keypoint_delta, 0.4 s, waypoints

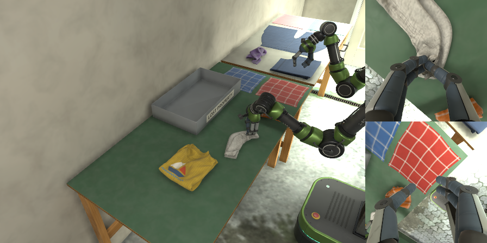R 655 797 1503, -14 99 10, 98 12 16, 40, tips 0 -29 146, 12 28 147, -12 28 147. L 303 963 1105, -8 100 -2, -27 0 96, 0, tips 0 6 147, 12 -5 147, -12 -7 148. Base. Camera 1004, -3 62 78, 100 4 0

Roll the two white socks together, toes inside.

R500500500504501501496499499t500500500i500500500m500500500 L451504485581492525582492525t500483492i500512494m500515493 B500500500
